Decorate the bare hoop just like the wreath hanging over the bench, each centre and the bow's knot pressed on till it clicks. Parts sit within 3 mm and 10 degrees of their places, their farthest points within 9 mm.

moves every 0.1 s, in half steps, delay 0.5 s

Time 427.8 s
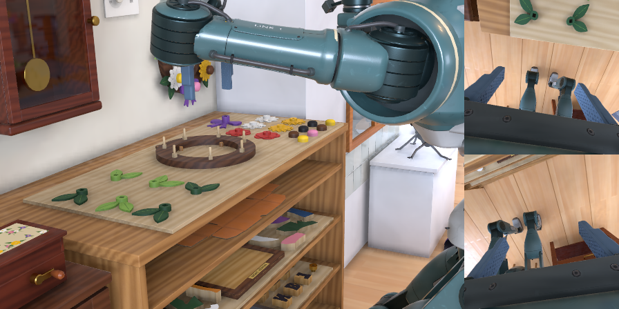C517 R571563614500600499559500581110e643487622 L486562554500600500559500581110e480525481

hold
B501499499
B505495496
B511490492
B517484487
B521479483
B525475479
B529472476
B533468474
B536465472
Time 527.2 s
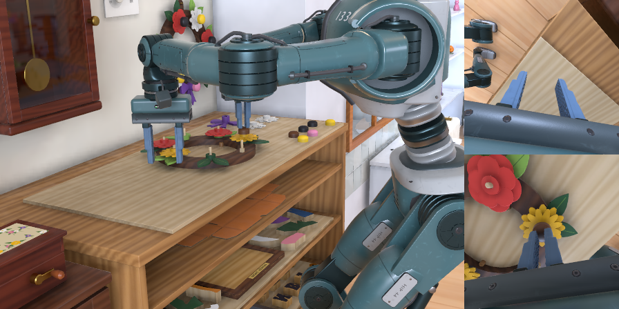C517 R506611674500600501597500524011e568547714 L464593544500600501400500507046e503539481

R575512577
R575516579e587456480
R575516579e583462476
R575516579e571462473
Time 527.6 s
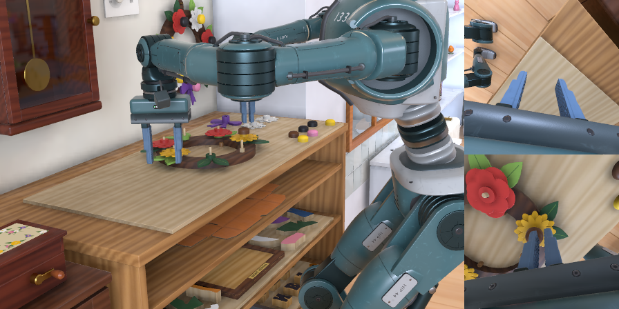C517 R510607679501600500597499525013e576543715 L463593544500600500400500507046e503539481

R575516579e561462471
R575518579e551470472
R573518579e545478474
R573518577
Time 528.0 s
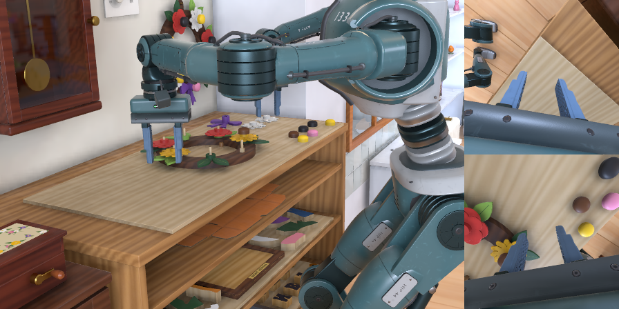C517 R526608695500600500597500525046e596532713 L463593545500600500400500507046e503540481

R573520577
R569522573
R550524554
R529524533
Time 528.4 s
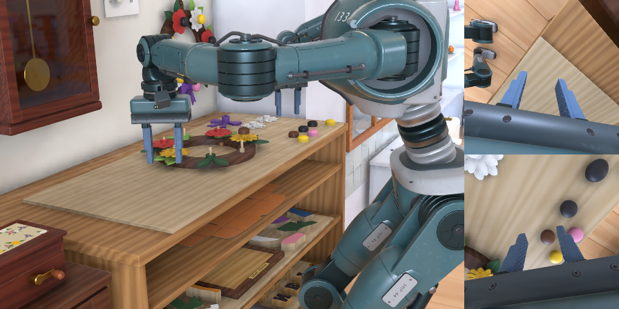C517 R542611712500600500597500524046e610525707 L463593544500600500400500507046e503540481

R513516513
hold
hold
hold
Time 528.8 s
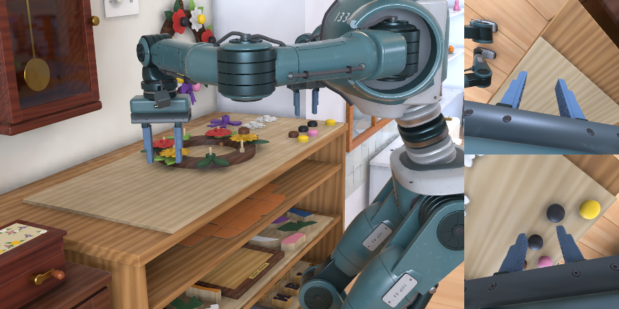C517 R558615729500600500597500524046e617522702 L463593545500600500400500507046e503540481

R500516500
R500532500500500498500
R502534498
R500524500e494512506
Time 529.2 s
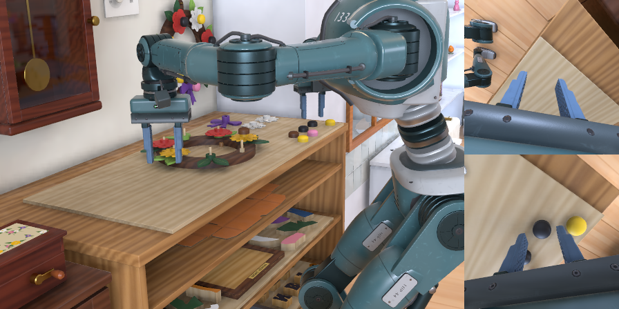C517 R562619733500600500597499525046e617522703 L463593545500600500400500507046e503540481

R502514500
hold
hold
R498498500500500500460
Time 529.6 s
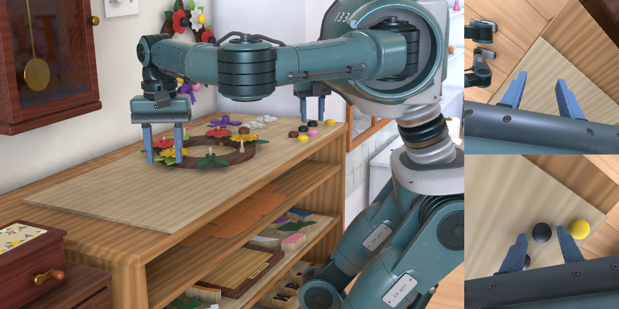C517 R562623733501600500597499525046e615523704 L463593545500600500400500507046e503540481

R498500500500500500460
R500500500500500500460
R502500500500500500464
hold
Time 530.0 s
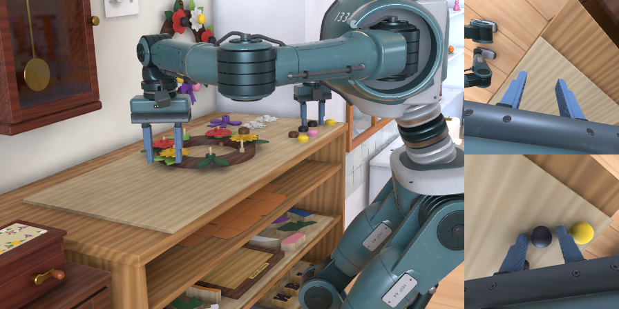C517 R562625733501600500597499525046e614525705 L463593545500600500400500507046e503540481

hold
hold
hold
R498482498
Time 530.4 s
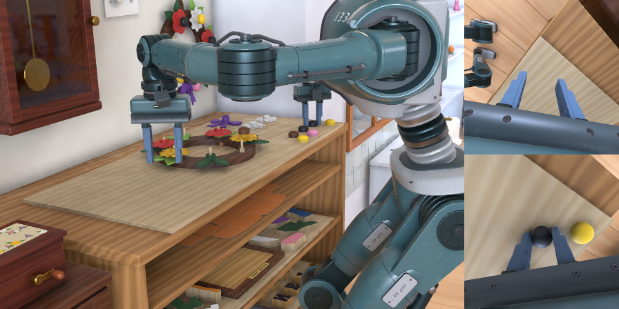C517 R562625733501600500597498525031e614525705 L463593545500600500400500507046e503540481

R492462494
R471448481
R445448466
R422462453
R410478448e459522526
R406488444e449532530
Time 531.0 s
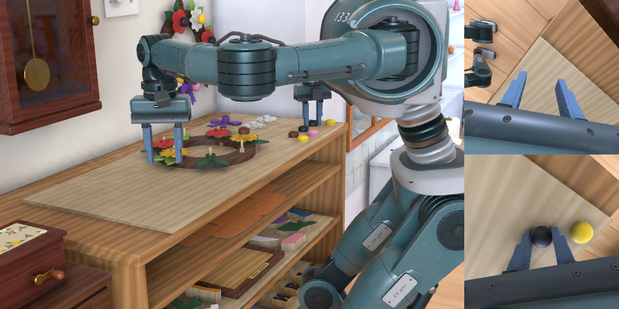C517 R562624733501600500597499525031e615524704 L463593545500600500400500507046e503540481

R404492444e443534530
R404494444e431536529
R403494442e425542527
R405496442
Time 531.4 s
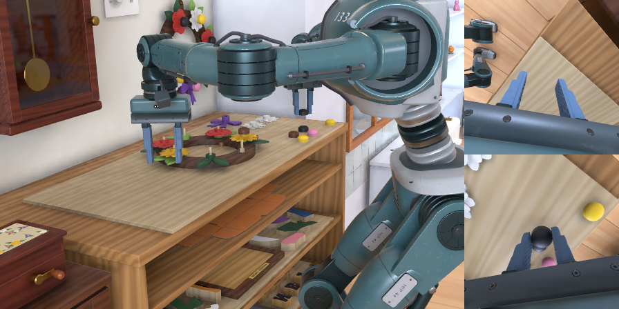C517 R551614726501600501597499525031e613523705 L463593544500600500400500507046e503540481

R406494444
R406494444
R404492444
R406494444
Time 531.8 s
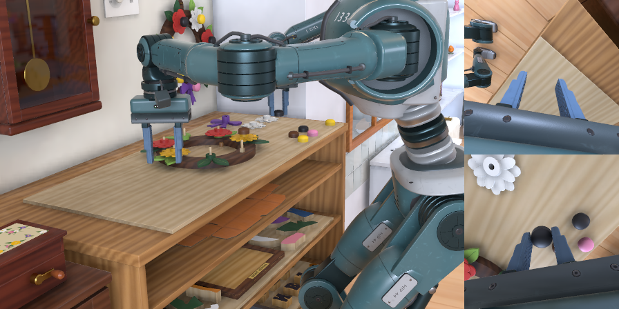C517 R531612714501600500597499525031e601530711 L463593545500600500400500507046e503540481

R406494444
R406494444
R404494444
R404494444e400522464
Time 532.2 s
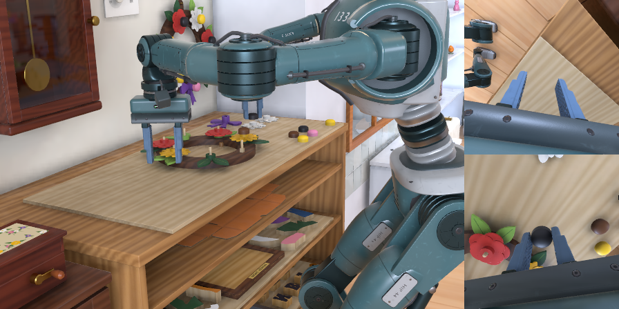C517 R511611702502600500597498525031e582540715 L463593545500600500400500507046e503539481

R406492444e402512458
R406492444
R406494444
R406498444
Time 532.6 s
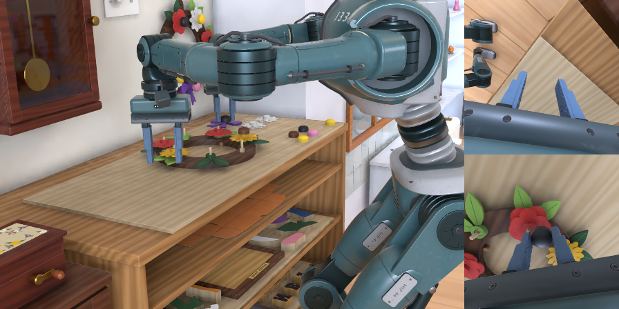C517 R490610690502600500597498525031e561549712 L463593545500600500400500507046e503539481

R412502448
R434508461
R461514478
R484512491
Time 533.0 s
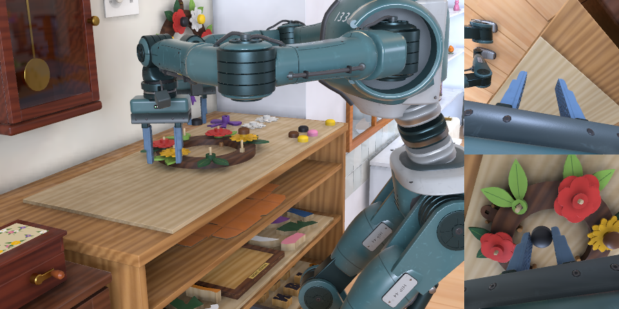C517 R470608678502600500597498524031e540553703 L463593545500600500400500507046e503540481

hold
hold
R500500502
hold
